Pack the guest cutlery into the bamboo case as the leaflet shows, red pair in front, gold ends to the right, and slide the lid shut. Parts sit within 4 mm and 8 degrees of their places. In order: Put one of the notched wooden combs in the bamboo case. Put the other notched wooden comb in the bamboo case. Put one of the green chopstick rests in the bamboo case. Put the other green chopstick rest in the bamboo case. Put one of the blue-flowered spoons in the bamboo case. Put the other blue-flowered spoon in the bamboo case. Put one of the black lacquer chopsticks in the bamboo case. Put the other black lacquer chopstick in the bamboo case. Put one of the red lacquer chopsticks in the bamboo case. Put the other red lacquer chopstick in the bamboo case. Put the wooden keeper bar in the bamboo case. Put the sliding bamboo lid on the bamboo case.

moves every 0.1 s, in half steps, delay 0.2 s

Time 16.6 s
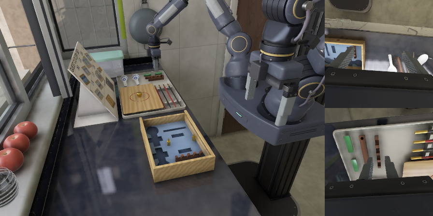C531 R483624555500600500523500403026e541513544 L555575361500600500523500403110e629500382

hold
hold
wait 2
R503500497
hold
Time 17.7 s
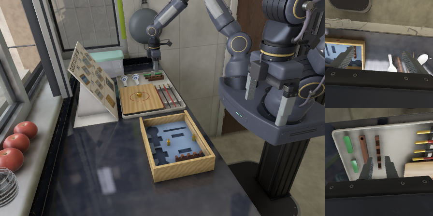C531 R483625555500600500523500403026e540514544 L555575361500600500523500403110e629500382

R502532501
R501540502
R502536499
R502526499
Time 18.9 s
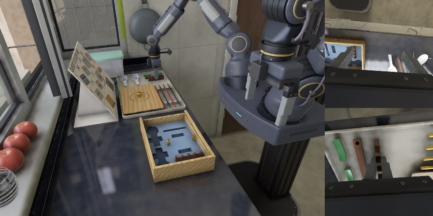C531 R483637555500600500523500403009e534520546 L555575361500600500523500403110e629500382

hold
R502486499
R502468499
R503446495
R506432484
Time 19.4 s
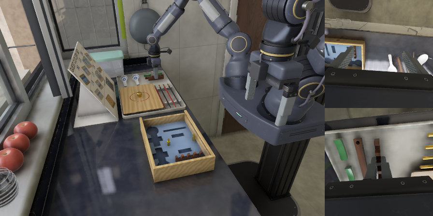C531 R483635555500600500523500403009e535519545 L555575361500600500523500403110e629500382

R510434452
R516444419
R520464395
R522480378
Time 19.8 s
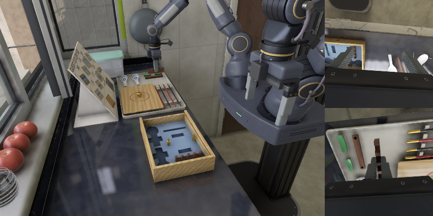C531 R484622548500600500523500403009e542512542 L555575361500600500523500403110e629500382

R523492376
R523496374
R523500376
R523500374
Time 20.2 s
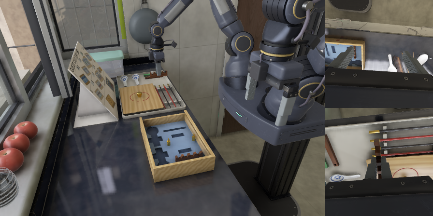C531 R489618521500600501523501403009e545506534 L555575361500600500523500403110e629500382

R523500376e484500461
R524498372
R523498374
R522498372
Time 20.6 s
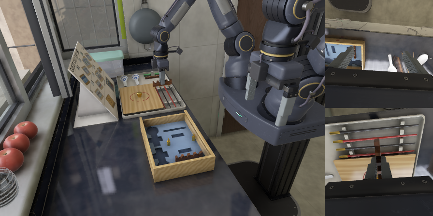C531 R494618490500600501523501403009e541506522 L555575361500600500523500403110e629500382

R523500374
R525500374
R523500376
R521500377
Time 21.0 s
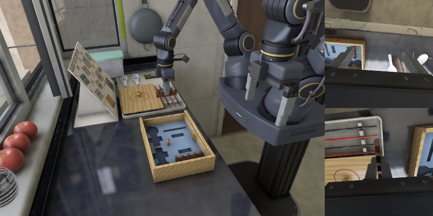C531 R498618466500600501523501403009e537507511 L555575361500600500523500403110e629500382

R520502385
R519504400
R517508421
R512512441
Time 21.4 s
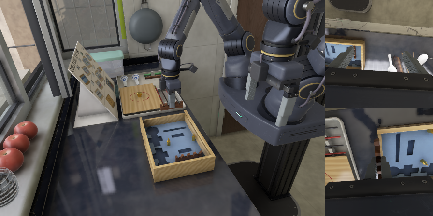C531 R503619439501600501523501403009e534511494 L555575361500600500523500403110e629500382

R507514463
R506512482
R503506495
hold
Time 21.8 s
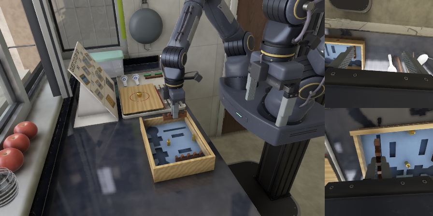C531 R505622427500600501523501403009e533515483 L555575361500600500523500403110e629500382

hold
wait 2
R502500506
R500500506
hold
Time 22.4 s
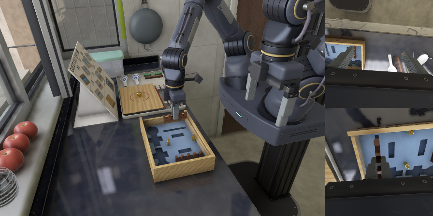C531 R505622427500600500523500403009e533515482 L555575361500600500523500403110e629500382

hold
hold
R503510503
R503526503
R501540502
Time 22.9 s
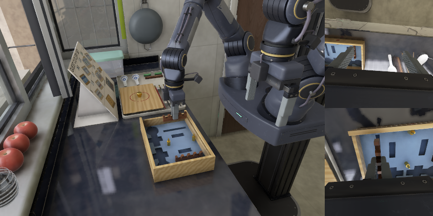C531 R505622428500600500523500403009e533515482 L555575361500600500523500403110e629500382

R500544500
R501538502
R501528504
R502518501
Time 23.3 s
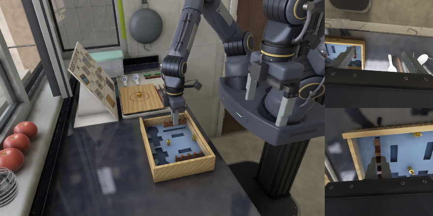C531 R505630427501600501523500403009e531519479 L555575361500600500523500403110e629500382

R502514501
hold
R501502502
hold
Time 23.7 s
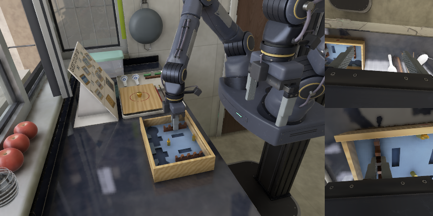C531 R505635428500600500523500403009e529521477 L555575361500600500523500403110e629500382

hold
R501498502500500500510
R502498501500500500508
hold
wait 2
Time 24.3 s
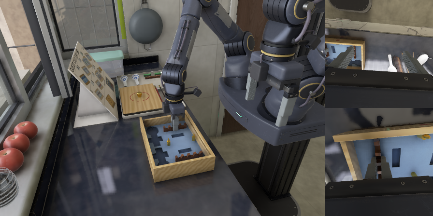C531 R505636428500600501523500403015e529522477 L555575361500600500523500403110e629500382

hold
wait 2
R501486502
R501470504
R500450508
